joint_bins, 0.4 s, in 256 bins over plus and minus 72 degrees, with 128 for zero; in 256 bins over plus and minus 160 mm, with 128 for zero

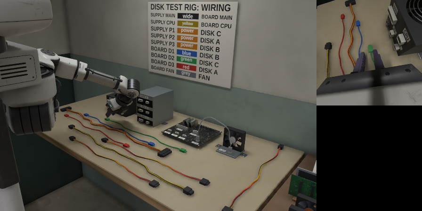R joints -65 101 113 95 -62 -92 53, 722 355 44, -5 71 -71, 100 8 1, 24. Torso joints 653. Base. Camera -4 -715 549, 66 67 -34, 71 -70 0

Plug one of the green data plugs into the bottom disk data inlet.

127 124 131 122 133 134 132 55 128 128 128 128
